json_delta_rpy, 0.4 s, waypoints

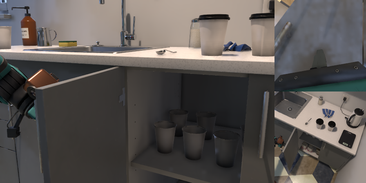R 676 -44 713, 24 -75 -62, 68 58 -44, 0. Camera 213 -485 972, 85 47 -21, 48 -88 -1

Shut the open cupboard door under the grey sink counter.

{"arm": {"position": {"x": -0.4, "y": -1.2, "z": 1.7}}}
